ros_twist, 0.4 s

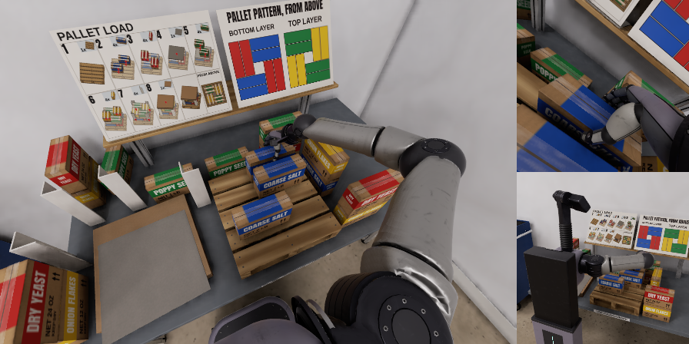R 571 -269 176, -4 27 -96, 100 -2 -5, 57, tips 12 3 104, 18 72 105, 3 73 105, -11 73 102. Base. Head -23 53. Camera 119 -31 730, 56 -23 -80, -39 -92 0

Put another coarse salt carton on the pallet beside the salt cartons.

twist: {linear: {x: 0.015, y: 0.000, z: 0.111}, angular: {x: 0.00, y: 0.01, z: 0.00}}
gripper: {position: 0.079}
thumb: {thumb_x: 0.001, thumb_y: -0.031, thumb_z: -0.003}
index: {index_x: 0.000, index_y: 0.023, index_z: 0.000}
middle: {middle_x: 0.000, middle_y: 0.020, middle_z: 0.000}
ring: {ring_x: 0.000, ring_y: 0.022, ring_z: -0.001}
cmd_vel: {linear: {x: 0.000, y: 0.000}, angular: {z: 0.000}}
head: {pan: 0.00, tilt: 0.00}
